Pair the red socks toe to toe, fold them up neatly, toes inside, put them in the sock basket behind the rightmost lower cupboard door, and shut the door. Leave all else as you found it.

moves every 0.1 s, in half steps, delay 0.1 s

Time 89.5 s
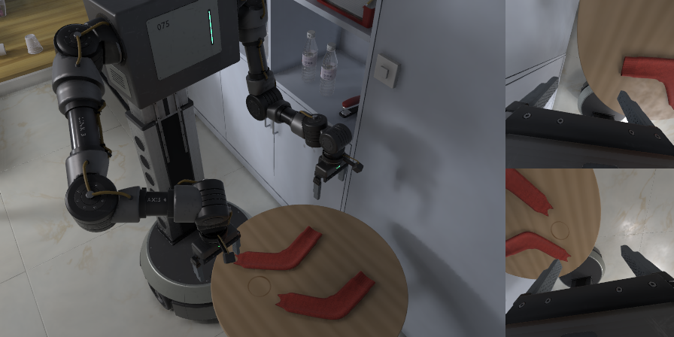C545 R469750411500600500425500434110e413668397 L554770496500600500425500434110e503723554

hold
E489496
E464488
E432476
E408468
E402466
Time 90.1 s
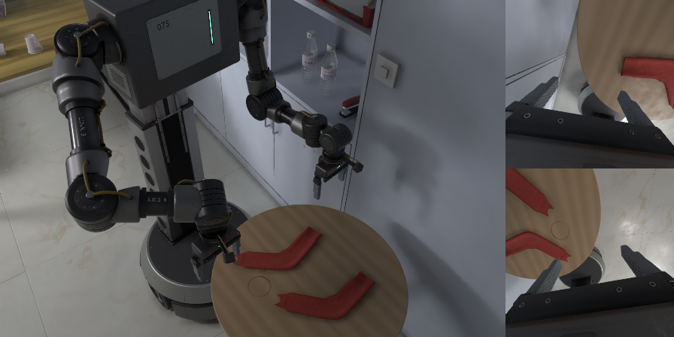C545 R469750411500600500425500433110e413668397 L554770496500600500425500434110e503723554

E418472
hold
hold
hold
hold
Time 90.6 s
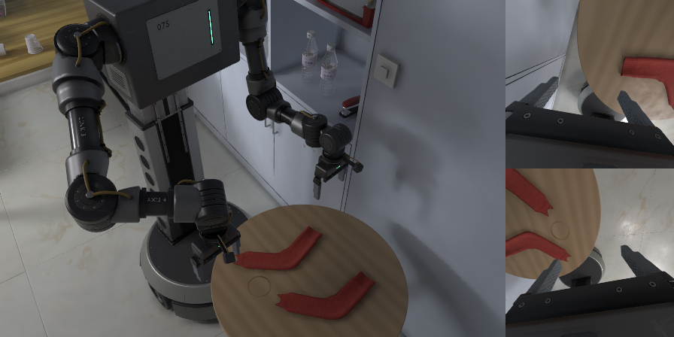C545 R469750411500600500425500433110e413668397 L554770496500600500425500434110e503723554

hold
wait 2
B502500498
B509500487
B520499470
L500502494 B532499453
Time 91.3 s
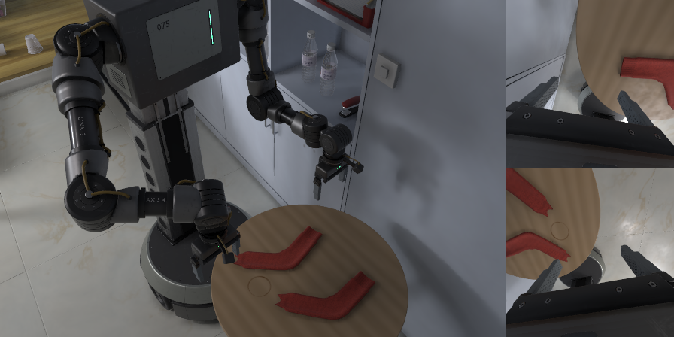C545 R468750410500600500424500434110e412668396 L555770494500600500424500434110e504723552

R499506493 B541498443
L501502493 B544498438
B543498438
B538498447
R498496503 B528499459
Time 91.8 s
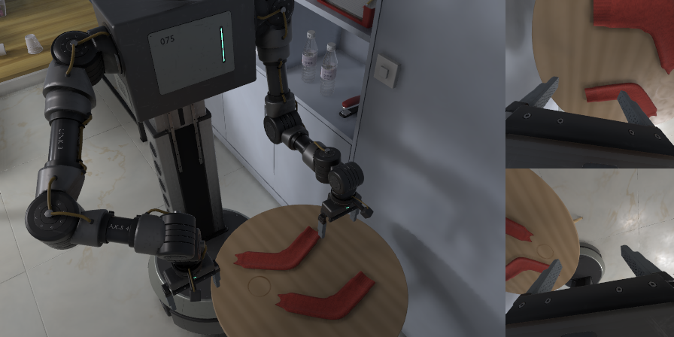C545 R453751388500600500413500451110e395668386 L555770451500600500413500451110e518723520

B516499478
R502496504 L501498506
L502498508
hold
hold
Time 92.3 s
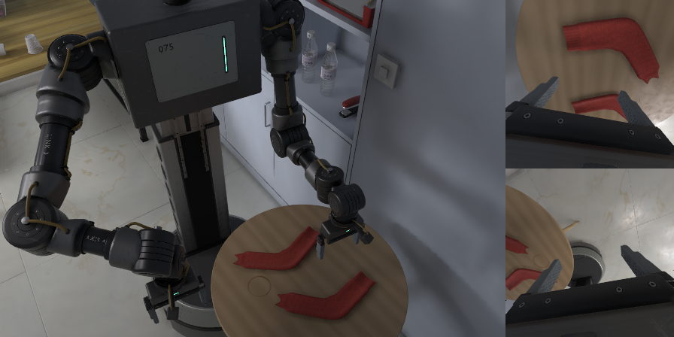C545 R447750380500600500409500458110e389668383 L553770436500600500409500458110e521723507

hold
R546518521495484492487e528492496 L509504494499478495489
R590532545488468486475e558496497 L520506491496458491479
R609538556485460482500e566514507 L525508489495450490500
R610538557485460482478 L525508489493448489472
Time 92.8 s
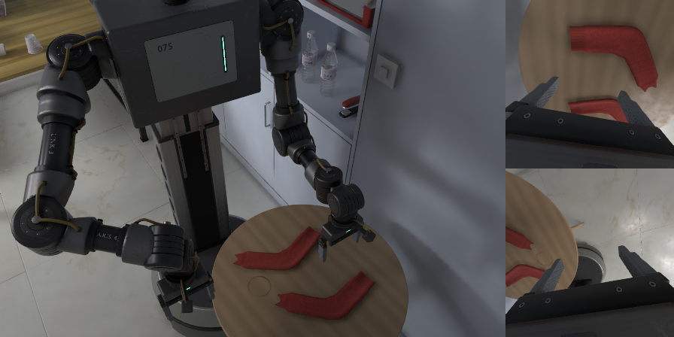C545 R456754385505600496415503448094e395667382 L555771435504600499417503445106e524722508

R607540555485460482500 L522508487493448489500
R605538554486460480487 L520506486495450490489
R609538556485460479500e556536531 L521506489495450490500
R609538556484462481488e559532533 L522506490496450488489
R610538557484462481500e560532536 L524508491496450488500
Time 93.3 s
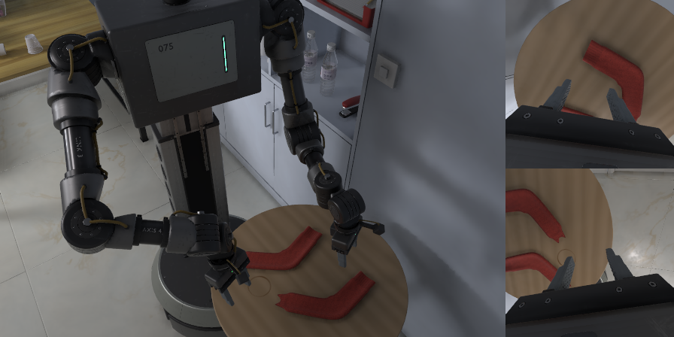C545 R488765401527596488444506418052e416678391 L562773432516599498457506410060e534721507

R609538559486460480487e561530539 L524508491493450489490
R607536558486460480500e563526543 L521506489493450489500
R599534553486464480500e561522546 L521506489495448490489
R564520534491476488500 L521506489495448490500
L519506493495454490500
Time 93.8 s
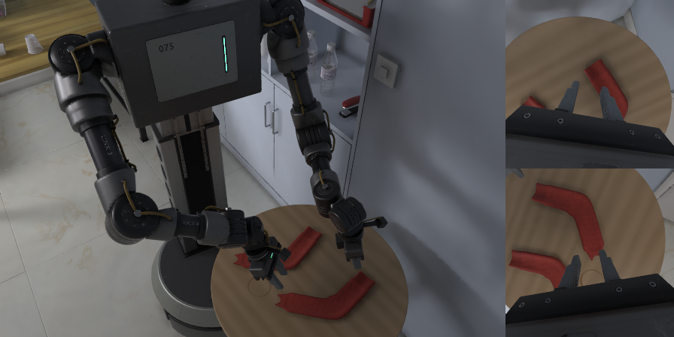C545 R514775414544589489473501404035e430684400 L567775429525597503499503400035e539718502

L510504495497472493500
R497500501 L502500497499490497500
hold
hold
hold
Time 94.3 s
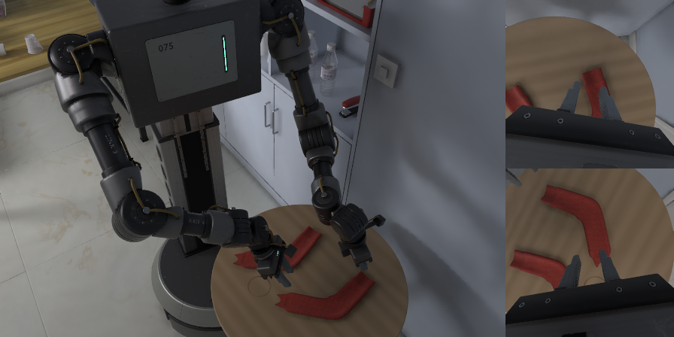C545 R517775415546588489477500403035e432684401 L570776428529596507522500402035e541716498

hold
R502526497 L500526500
R505552496500498500500 L502552501500498500500
R505562496 L503562502500496500500
R506560494500496500500 L504560500
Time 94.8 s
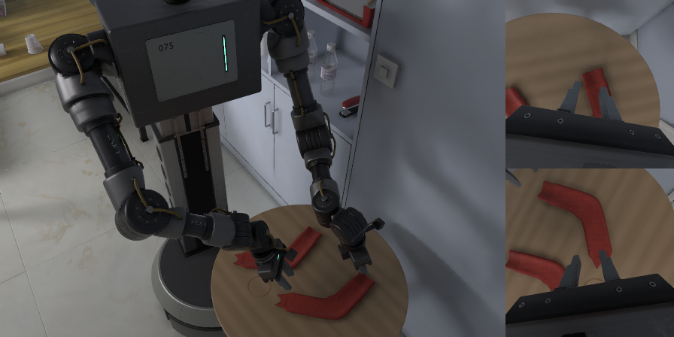C545 R517781415546588490478500403035e433687404 L570781428529596507522500403035e538717497

R505558496 L504558500500498500500
R504554498 L504554500500498500500
R501548498498500499500 L500548500
R501540498498500499492e518516532 L499540502500500500491
R499524497 L501522498
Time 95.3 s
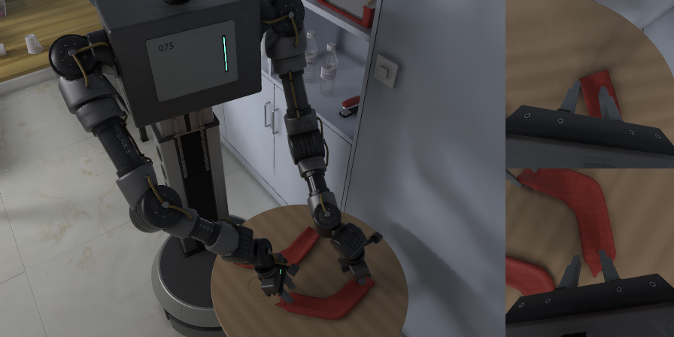C545 R519796414547588491480500402035e437695415 L571797428528596508525501403035e532716491

R499508497500500500488 L503510499500500500490
R497510498 L504510500500500500490
R498510499502500501491 L504510500502500501490
R497510498 L505510503502500501492
R498510499503498502495 L505510503502500501494
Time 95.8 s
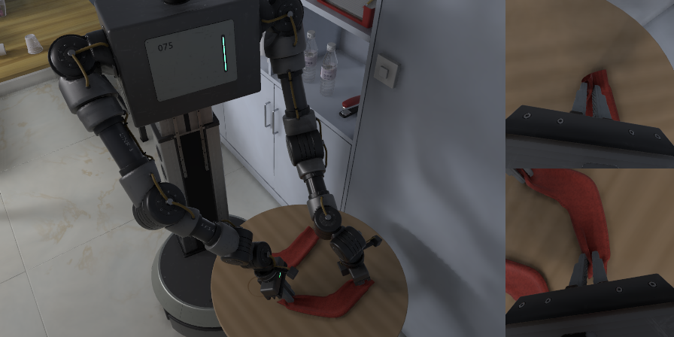C545 R519798413548587489479499402008e439695416 L572798427529596506524499403011e531716488

R497510498 L505510503
R498510496 L506510501
hold
hold
hold
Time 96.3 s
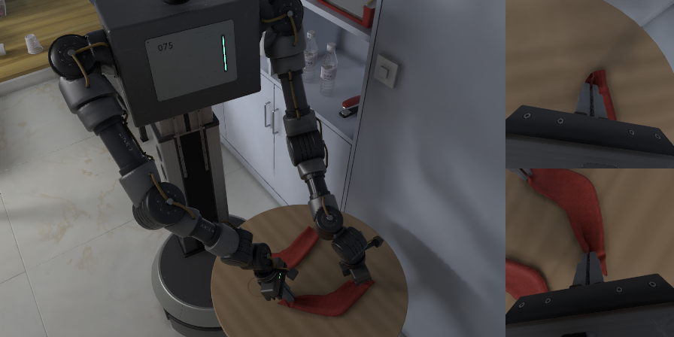C545 R519798412548587491480500402003e439695416 L572798426528596506524499403003e532716488

R497476498500500500500 L504478505502498501500
R497444501499498497500 L503444507501496505500
R501420503500498493500e466462437 L500422504499496506500
R498416508500498493500e469460444 L495418509499498506500
R495416511499496490500e466464449 L496420514498498508500
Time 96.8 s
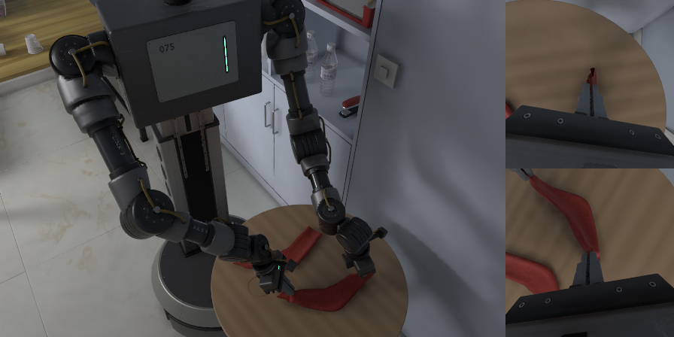C545 R518786413550586490481500402003e433691407 L572787427525597507526500404003e534717493

R496420514498494487500e464468455 L496422514497496512500
R495422516498494487500e464470459 L495422516498494515500
R495428516498496487500e469474467 L494428517497494512500
R497454510 L494454513498496508500
R498484503500498496500
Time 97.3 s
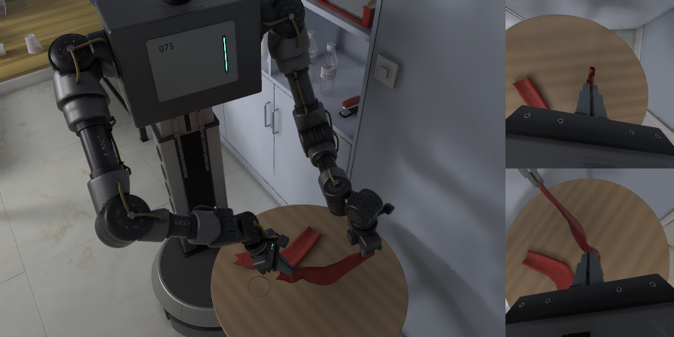C545 R517766416559580491485500401003e424682396 L571767431515599504530499405003e541717500

hold
L501500498502500501500
R500500500
hold
hold
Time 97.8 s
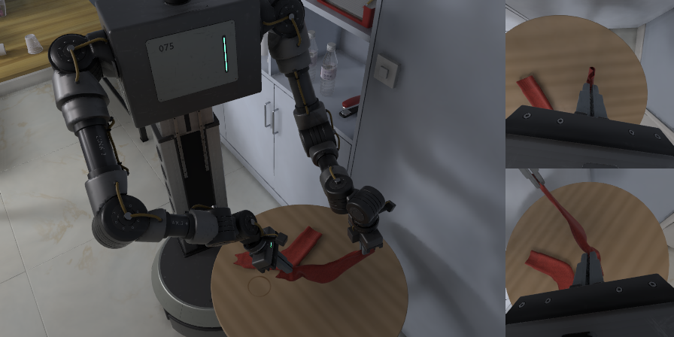C545 R517765417560579492486500401003e423681395 L571766432514599505530500405003e541717500

hold
hold
hold
hold
R465512500500496500500 L463510515500498500500
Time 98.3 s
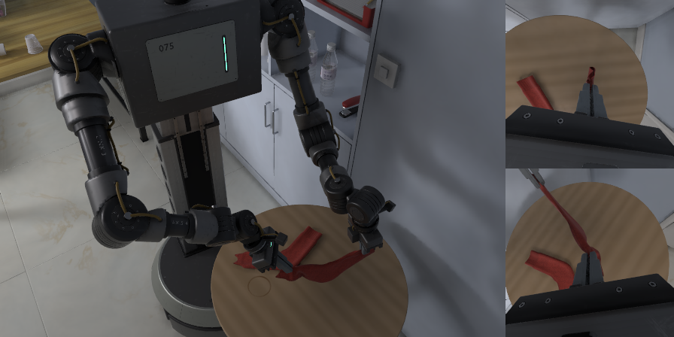C545 R517765417560579492486500401003e423681395 L571766432514599505530500405003e541717500

R429524501499494502500 L425520527500494500500
R420530508501492503500 L409522534500494500500
R436532517501492503500e461508495 L418522535501494498500
R453536528501494505500e482512503 L438532540502494497500
R467536536500496507500e493518512 L460538543502496492500
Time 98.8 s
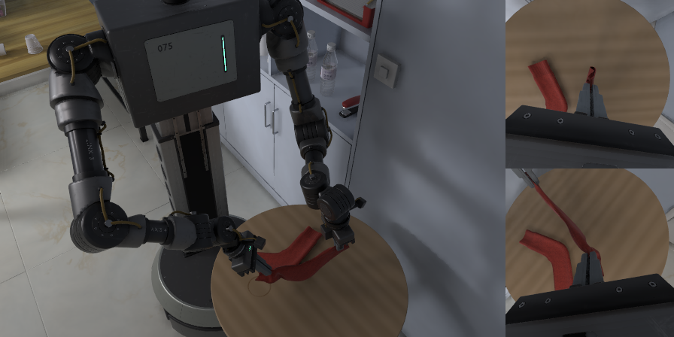C545 R501772419559581495491500400003e413683393 L553771439515599506535501406003e539720509

R474534543500498507500e500522516 L472536546502498492500
R475532548500498507500 L474532550503498495500
R477530549 L475532553502498497500
R477530549500498504500 L476532551502498497500
R478532548501498505500 L476532551502498497500
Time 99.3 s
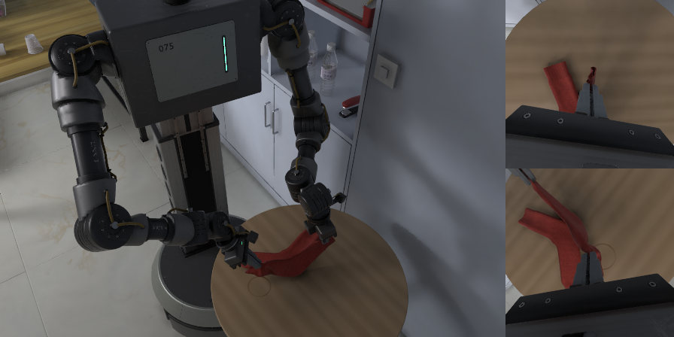C545 R494781431554584496493500400003e412690397 L545781453521597509537500407003e539721520

R479532543501500505500e505522522 L477532549502498497500
R480534541501500505500 L478534545501500494500
R482536538499498506500 L480538541501500494500
R483538536499498506500 L483540539503498495500
R485534533501498505515 L483538536503498495512
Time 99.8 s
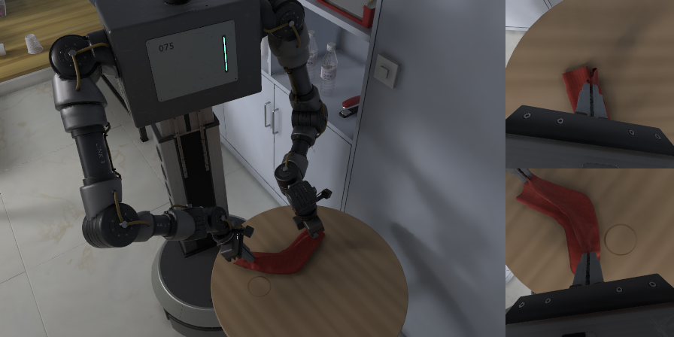C545 R489790443550587497494500400003e412696404 L540790465525596510538500408003e539721529

R487522525501500503512 L487520525
R491508518499500502526 L491506518501500498524
R493498515 L494498513
R493496512 L494498513
R495498509 L495498509
